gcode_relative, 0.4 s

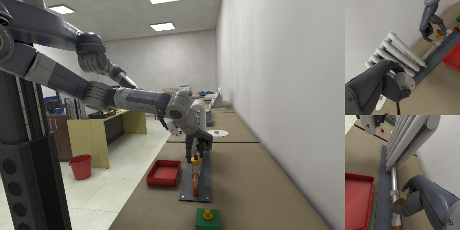R 543 75 90, -1 -1 -100, 49 87 -1, 30, tips 26 14 125, 14 75 125, 7 44 72, -10 40 62, -21 39 56. L 410 303 151, 33 9 -94, -93 19 -31, 40, tips 16 -19 124, 25 -74 126, 6 -73 125, -10 -43 56, -22 -42 51. Base. Camera 588 -560 375, -19 96 -19, 98 19 -6

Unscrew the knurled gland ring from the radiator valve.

T1 G91 G1 X20.6 Y-24.0 Z-0.8 A0.0 B0.0 C0.0 S21.5
T1 M100 (thumb) -4.3 4.8 -0.6
T1 M100 (ring) 0.1 0.0 2.9
T1 M100 (little) 0.5 -0.3 1.1
T2 G91 G1 X1.2 Y-0.5 Z-0.4 A0.0 B0.0 C0.0 S24.6
M100 (base) -0.3 0.0 0.0
